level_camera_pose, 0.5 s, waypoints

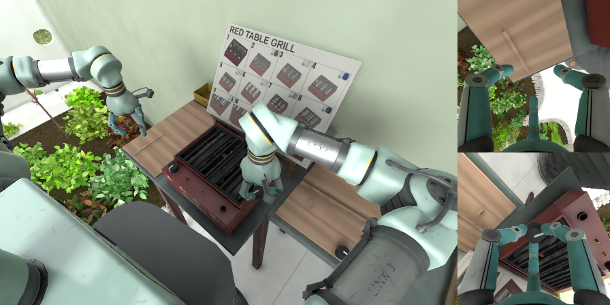R 45 545 319, 0 100 0, -92 0 40, 25, tips 0 -20 145, 19 11 145, -17 10 145. L -365 536 581, 0 100 0, 78 0 -62, 74, tips 0 45 147, 39 -22 146, -39 -23 146. Base. Camera 676, -5 77 64, 100 7 0
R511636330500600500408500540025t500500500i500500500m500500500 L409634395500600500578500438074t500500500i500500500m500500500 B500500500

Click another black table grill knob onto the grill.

R468635345500600500401500516010t500520490i475486485m525487485 L409634395500600500578500438075i501500501
